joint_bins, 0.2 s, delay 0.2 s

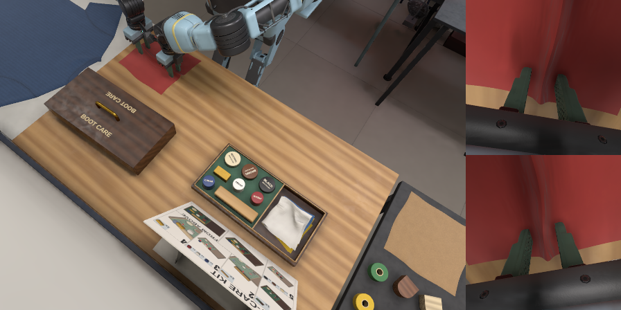R joints 96 62 -109 128 -114 70 -15, 334 -270 13, 0 0 -100, 100 -7 0, 31. L joints 109 -8 -119 91 89 -61 5, 352 -90 13, 0 0 -100, -100 8 0, 31. Torso joints 465. Base. Camera 918 523 969, -37 -19 -91, -57 82 6

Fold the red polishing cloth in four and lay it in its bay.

127 128 128 128 127 128 129 59 127 127 128 128 128 128 128 59 128 128 128 128
